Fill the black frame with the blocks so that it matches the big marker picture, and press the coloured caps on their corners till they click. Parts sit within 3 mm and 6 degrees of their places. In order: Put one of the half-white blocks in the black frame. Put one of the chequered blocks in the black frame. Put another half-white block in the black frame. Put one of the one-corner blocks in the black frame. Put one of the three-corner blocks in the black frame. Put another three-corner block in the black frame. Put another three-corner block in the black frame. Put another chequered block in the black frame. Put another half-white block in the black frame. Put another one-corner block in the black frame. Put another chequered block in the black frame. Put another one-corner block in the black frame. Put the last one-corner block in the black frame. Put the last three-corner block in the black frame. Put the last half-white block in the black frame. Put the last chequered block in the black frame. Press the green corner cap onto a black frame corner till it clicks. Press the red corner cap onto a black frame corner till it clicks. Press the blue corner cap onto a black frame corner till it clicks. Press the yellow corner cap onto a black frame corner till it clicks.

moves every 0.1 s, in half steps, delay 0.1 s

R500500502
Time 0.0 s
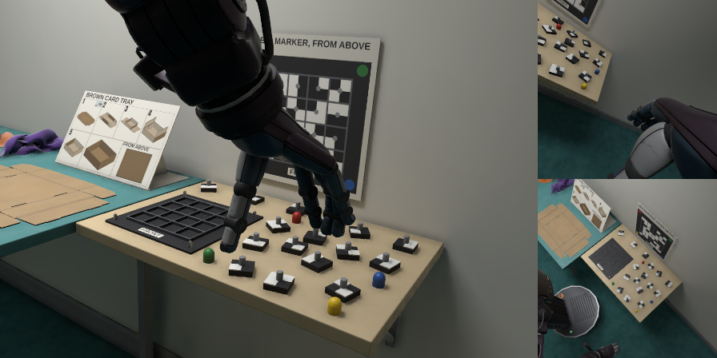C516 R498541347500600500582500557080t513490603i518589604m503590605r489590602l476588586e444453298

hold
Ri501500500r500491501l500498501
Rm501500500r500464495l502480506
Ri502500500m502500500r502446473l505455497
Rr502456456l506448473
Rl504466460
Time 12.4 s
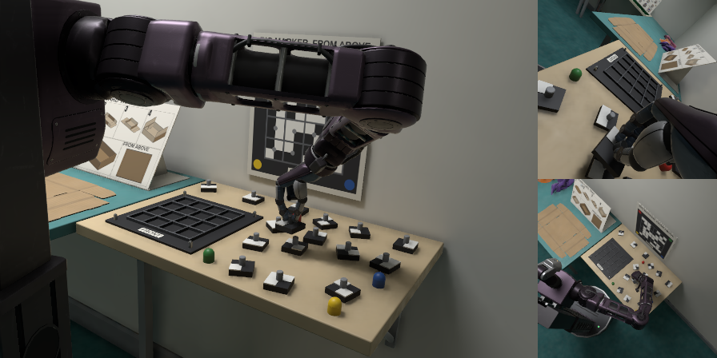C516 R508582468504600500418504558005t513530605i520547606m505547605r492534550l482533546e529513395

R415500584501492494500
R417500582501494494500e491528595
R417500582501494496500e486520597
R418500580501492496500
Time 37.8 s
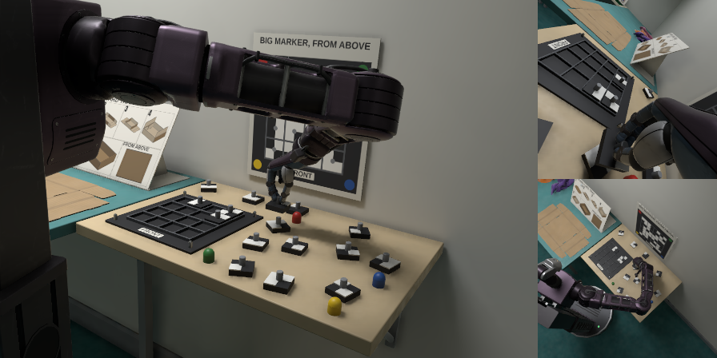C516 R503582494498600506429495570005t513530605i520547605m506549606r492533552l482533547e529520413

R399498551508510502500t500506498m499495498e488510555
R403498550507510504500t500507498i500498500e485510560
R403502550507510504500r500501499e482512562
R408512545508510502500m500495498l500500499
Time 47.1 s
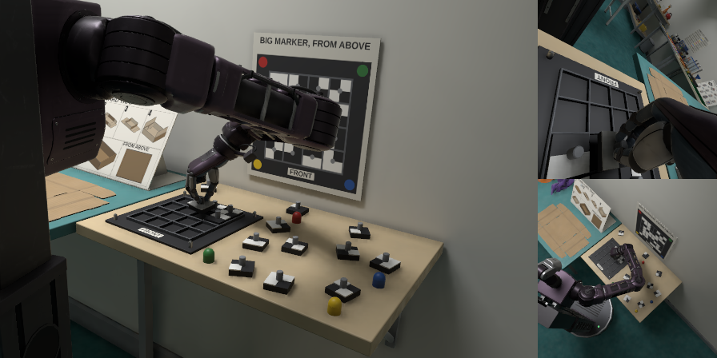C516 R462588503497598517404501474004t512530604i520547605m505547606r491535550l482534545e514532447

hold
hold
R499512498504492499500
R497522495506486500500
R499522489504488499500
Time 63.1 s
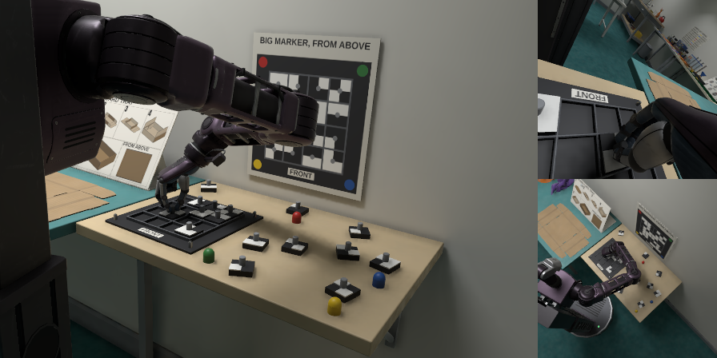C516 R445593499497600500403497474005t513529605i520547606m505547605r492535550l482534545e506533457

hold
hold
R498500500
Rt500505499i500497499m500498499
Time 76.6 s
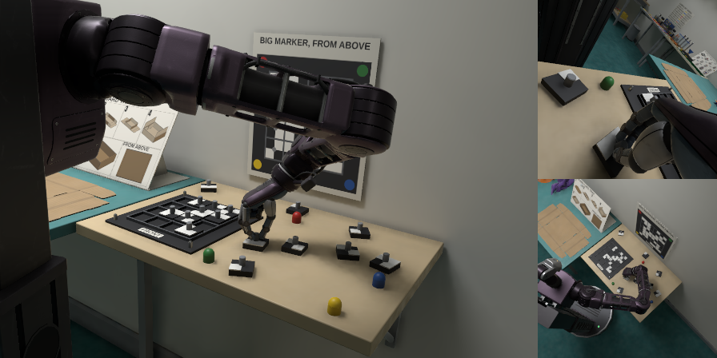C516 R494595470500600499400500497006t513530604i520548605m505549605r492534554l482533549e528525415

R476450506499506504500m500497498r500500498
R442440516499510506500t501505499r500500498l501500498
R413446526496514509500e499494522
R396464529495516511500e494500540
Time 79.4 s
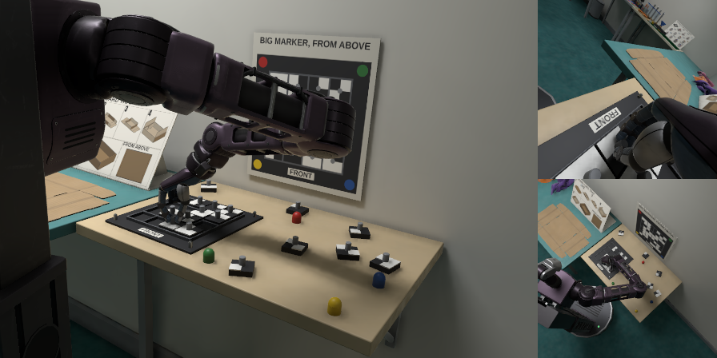C516 R449593483499600496404501527005t513531604i520549605m506549605r491534550l482534545e519533438

Rt500504499i500497500m500498500r500501499
Rt500501500i500499500m500499500r500500499
R498498500t500499500i500501500m500501500r500499500
Rt500497500i500504500m500503500r500500501
R498494500t500495500i500506500m500505500
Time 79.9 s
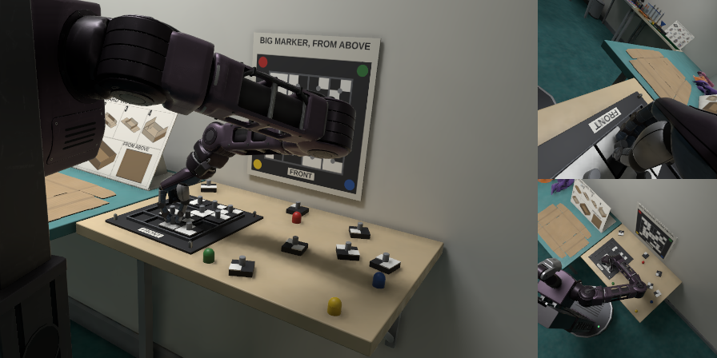C516 R449593483499600495404501527007t513529605i520549606m506550605r492534550l482534545e519533438

R501480496t500492500i500508500m500508500r500500502l500500501
R507466489500498500500i500505500m500506500r500500503l500500502
R529464466500494500500m500503500l500500503e526468463
R551468443502490499500e535462435
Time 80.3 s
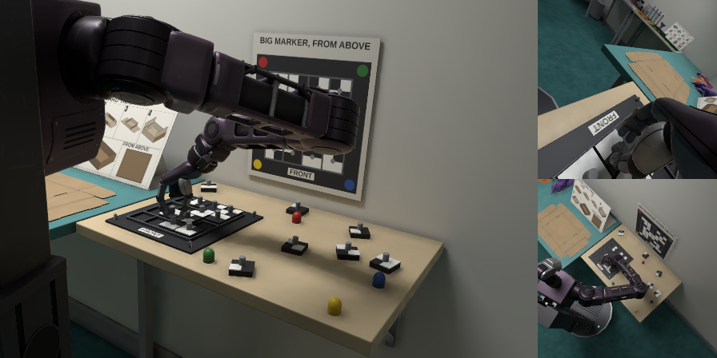C516 R451589482499600496403500526022t513522605i520557606m506557605r492534552l482534547e520531437

R567482428502490499500r500500502
R573492421502490500500l500500501
R574500420502488500500
R571500423502488500500r500500501
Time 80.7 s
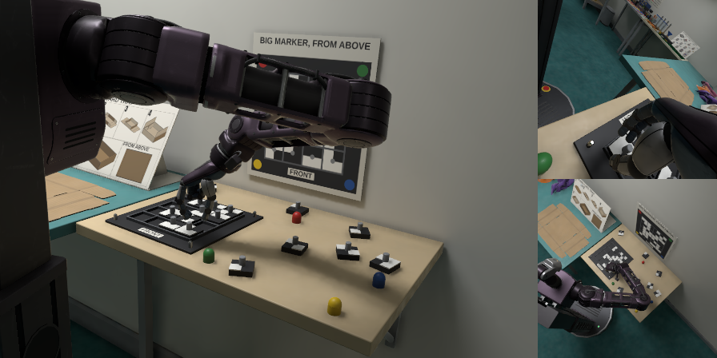C516 R465585467500600498402500519023t513521605i520557606m506557605r492534555l482534549e527524420

R571500423500488498500l500500501
R573502423500488498500
R570506427502488500500
R562510433502490500500l501499500
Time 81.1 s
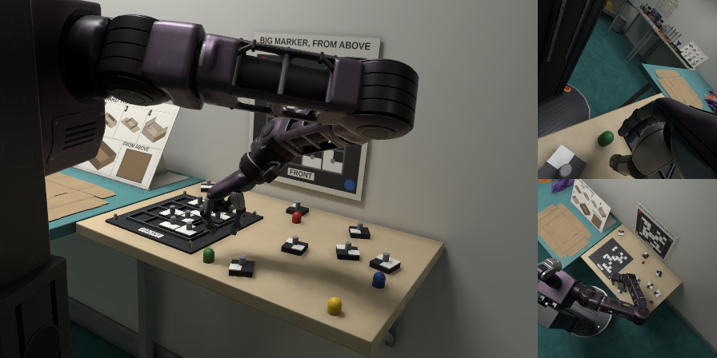C516 R480586451500600499401500511023t513521605i520557606m506557605r492534555l482534550e530516400

R542518455
R522522477500496498500
R506516493
hold
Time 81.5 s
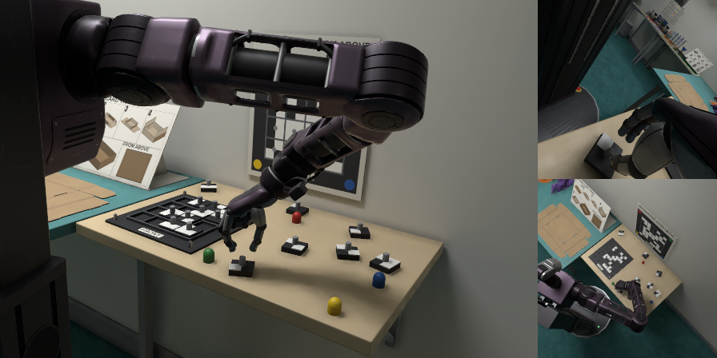C516 R488589443500600501400500507023t513521605i520557606m506557605r492534555l482533550e529512390

hold
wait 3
R497500503
hold
hold
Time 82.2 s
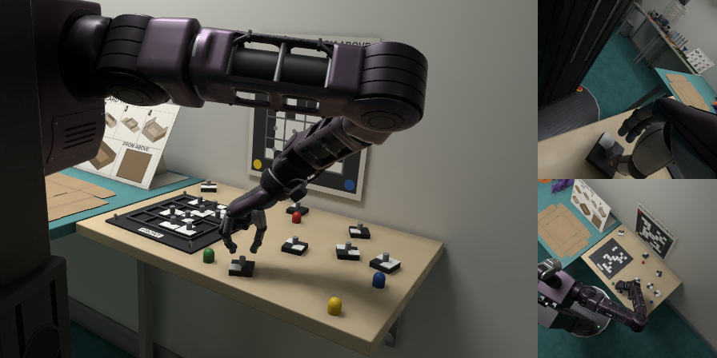C516 R488590443500600501400500506023t513521605i520557606m506557605r492534555l482533550e529512390

hold
R500510500t500502500i500499500
R500520500t500501500i500498500
R498524500t500505499i499496499m500498499r500500499
R498522500t499502500i500498500m500497500r500499500
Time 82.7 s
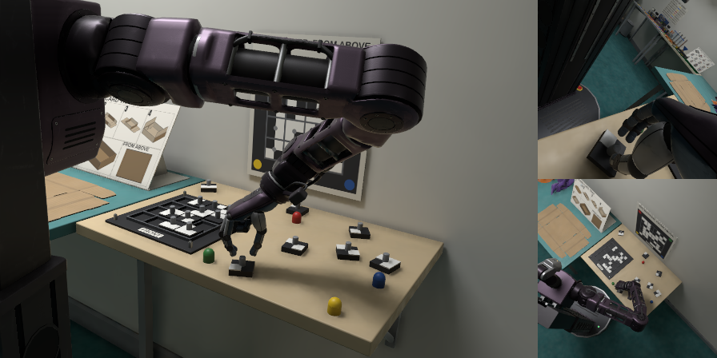C516 R488592443500600501400500507021t513522605i520556606m506557605r492534555l482533550e529513391

R498514501t500504499i499497499m500498499
R498504501t500505499m500498500r500500498l500500498
Rt500500501i500501500r500501500l500500501
Rt500502501i500497501m500497501r500500501l500500501
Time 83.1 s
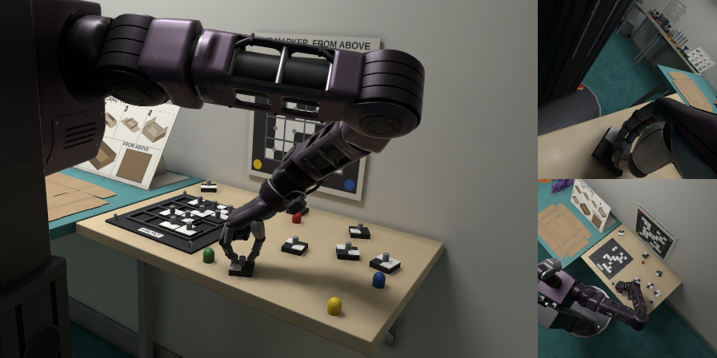C516 R488595443500600501400500506014t513526604i519553605m506554604r492533555l482533549e529514393

Rt500502501m500496501
Rt500505500i500495500m500496500
Rt500506500i500493500m500495500
Rt500506500m500495500
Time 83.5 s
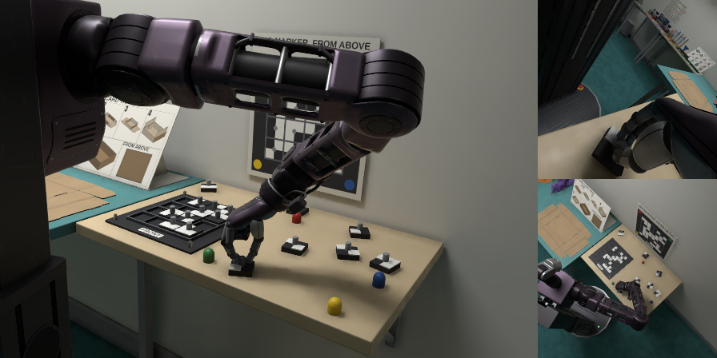C516 R488595443500600501400500507009t513529605i520550606m506551605r492533556l482532550e529514393

Rt500500499i500499499m500495500
Rt500506498i499496498m500498499r500500499l500500499
Rt501509497i499496498m499498498r500500498l500500498
R498498500t501508498i500497499m499500499r500500497
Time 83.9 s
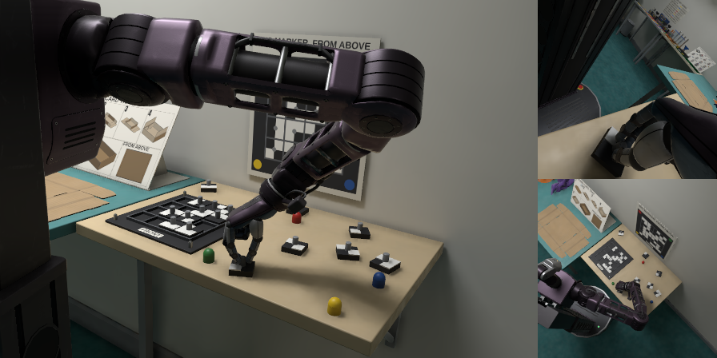C516 R488595443500600501400500507006t513529605i520548606m506547606r492533556l482533550e529514393

R498484501498502501500m500499499l501500498
R496466507498504501500r500500498
R484450529497512503500r500501498l500501498
R472442553497520505500
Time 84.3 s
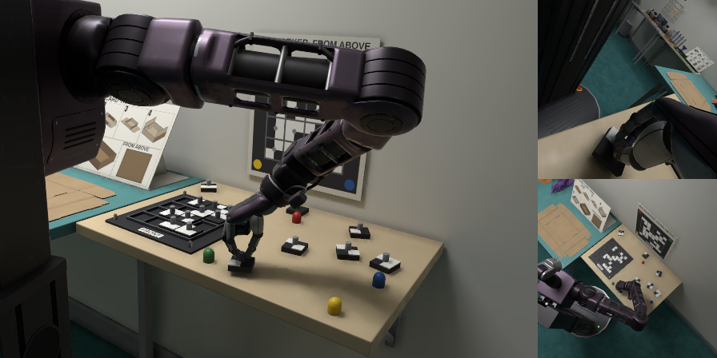C516 R488591443499600500400499508005t513531605i521548606m505549606r492533553l483533548e529513392

R461454573496526507500
R454470585494526507500
R452486593496526507500i499496499m499497498
R452494593496528507500r500501499e499528578
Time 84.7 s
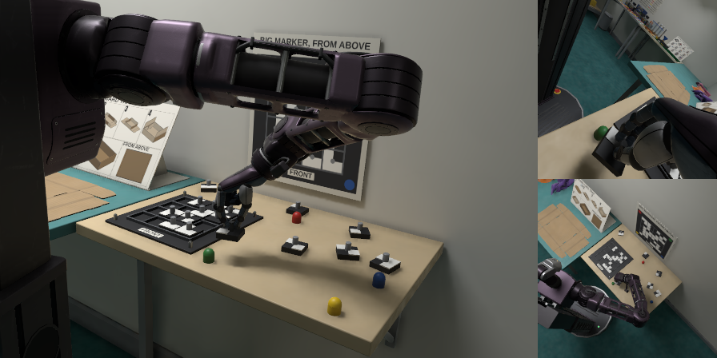C516 R481582457495600497403496524005t513531605i521548606m506549606r492534551l482534546e530515399

R452500591498528508500t501507498l500500499e495524577
R451502589498526508500m500497499e491522576
R454514585498526508500r500500499
R459524574498524508500l500501499
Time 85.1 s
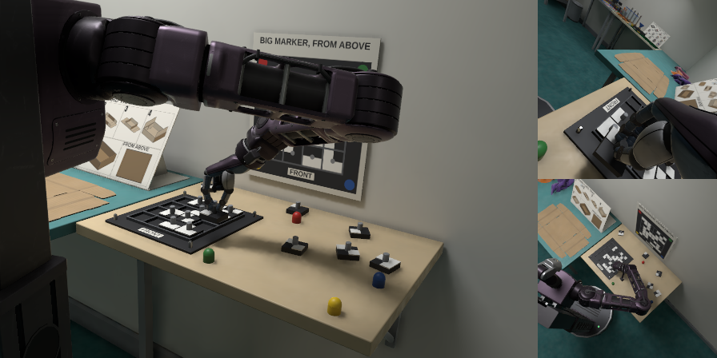C516 R471582476489599496410492542004t513531605i521547606m505549605r492535550l482534546e529521415

R474530547500518506500
R487528519501510502500
R497518503502504500500
R498508500
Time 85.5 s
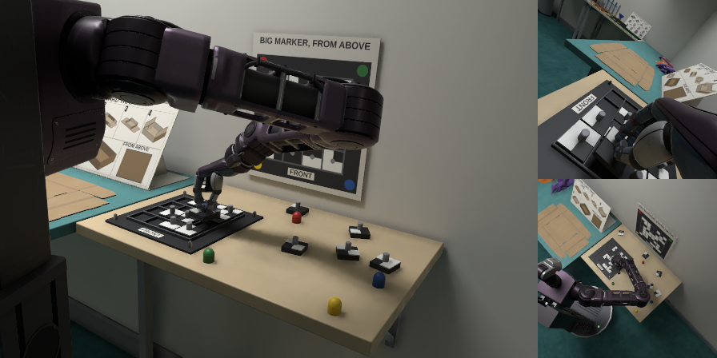C516 R465587487484599496416489553004t513531605i521547606m505549605r492535550l482534545e526526425

hold
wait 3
R499498498
hold
hold
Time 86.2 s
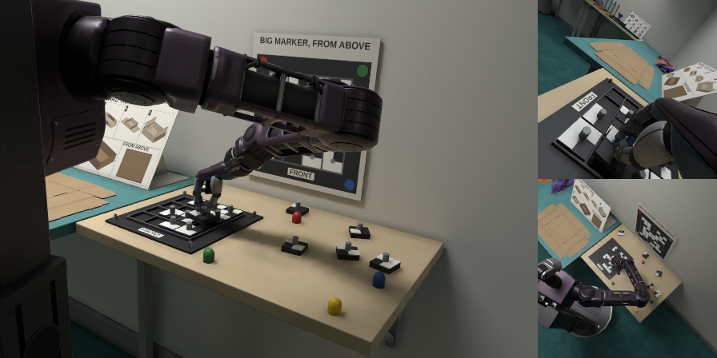C516 R465588486484599497416488554004t513531605i521547606m505549605r492535550l482534545e526527425

hold
R500510498497494505500
R504520499496488509500i498495498
R508520502498490508500
R510514502500496502500
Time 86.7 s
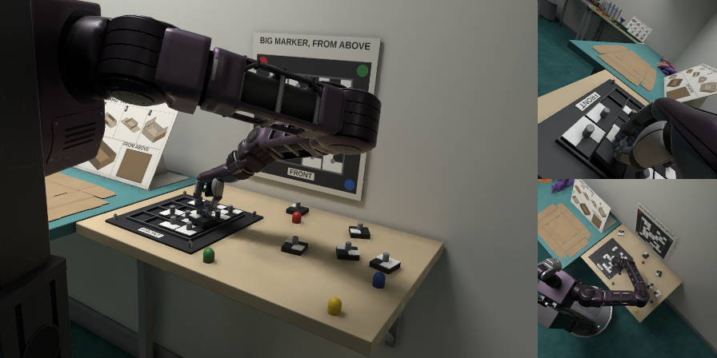C516 R466590486481598494415486550004t513531605i521547606m505549605r492535550l482534545e525528425

R502508500502500492500
R494506499502500482500
R488506497504500476500
R488506497504500476500
